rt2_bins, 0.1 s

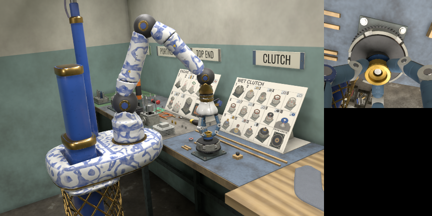R 340 -216 98, -1 0 -100, -30 -95 0, 28, tips 0 -22 145, 19 11 145, -19 11 145. Base. Camera -453 -1221 580, 48 84 -27, 85 -51 -8

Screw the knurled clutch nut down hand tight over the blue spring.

0 128 128 128 127 129 85 231 128 128 128 128 128 128 128 128 128 128 128 128
